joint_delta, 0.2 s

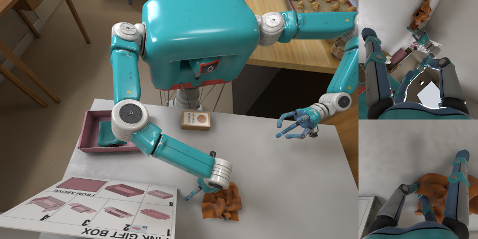R joints 92 25 -89 66 96 -75 34, 543 -64 777, 0 0 -100, 91 41 0, 0, tips 0 -5 124, 88 0 115, 0 4 127, -91 0 113. L joints 80 94 -99 116 16 36 -29, 434 240 930, 27 -93 -26, 96 28 0, 30, tips 0 22 123, 92 0 112, 0 -22 123, -96 0 109. Torso joints 335. Base. Camera 606 -216 1488, -45 13 -88, 19 98 5

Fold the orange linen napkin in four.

R501501501502501499501501t500517489i498500501m500473483r505500504 L500500500500500500500501t500500499i504500496m500500500r500500500 B500500500
